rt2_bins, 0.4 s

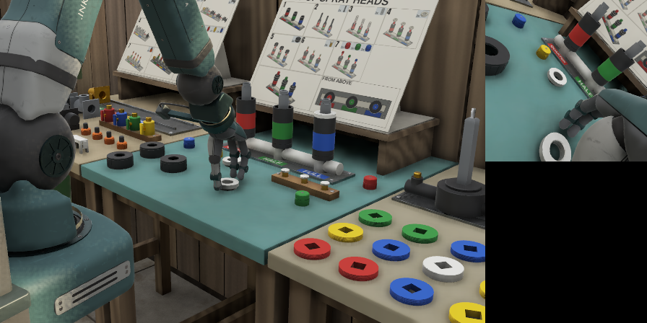R 536 50 22, 0 0 -100, 100 7 0, 57, tips 15 11 124, 24 83 126, 7 82 125. Base. Camera -337 -580 413, 78 53 -32, 57 -82 1

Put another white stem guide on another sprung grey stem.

0 128 128 126 128 128 128 137 128 131 128 128 123 128 128 123 128 128 128 128
